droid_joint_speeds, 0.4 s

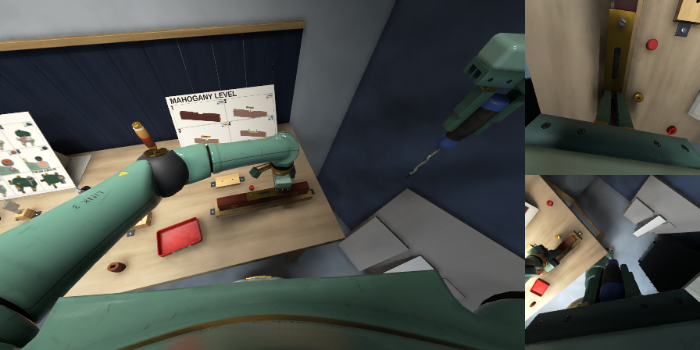R joints 131 77 -101 119 164 -140 -64, 334 -373 432, 0 -2 -100, -30 -95 2, 29. L joints 69 -7 -93 62 97 -94 -169, 435 -85 83, 0 -1 -100, 100 4 0, 8. Torso joints 441. Base. Head -4 54. Camera 108 -5 628, 58 -4 -81, -6 -100 0

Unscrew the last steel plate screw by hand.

[0.01, 0.00, 0.00, 0.00, 0.02, -0.01, 0.01, 1.00, 0.07, -0.01, -0.10, -0.01, 0.08, 0.08, 1.53, 1.00, -0.003, 0.000, 0.000, 0.000, 0.00, 0.00]
